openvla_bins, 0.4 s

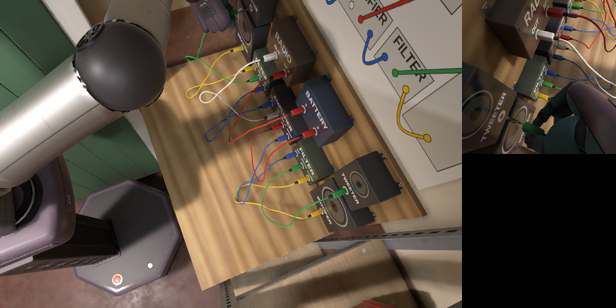R -2 -365 756, 32 -40 86, 40 88 26, 1, tips 19 36 124, 16 59 125, 7 45 63, -10 43 56, -22 42 51. Base. Camera 892, 4 -30 -95

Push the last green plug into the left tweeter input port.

137 125 129 128 126 125 0 127 128 128 128 128 128 128 128 128 128 128 128 128 128 128 128 128 128
